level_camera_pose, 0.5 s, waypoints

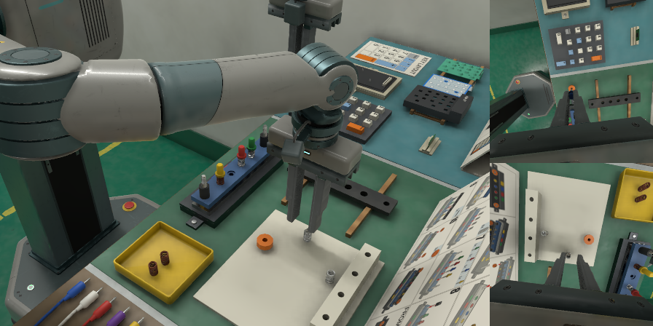R 97 563 550, -1 100 1, -81 -1 59, 29. L 108 474 858, 0 100 0, 80 0 -59, 10. Base. Camera 622, 0 63 77, 100 0 0
R524641387499600501419499559029 L527618464500600500580500441010 B500500500

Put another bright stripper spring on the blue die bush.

R527649388500600500419500559029 L527618464500600500580500441000
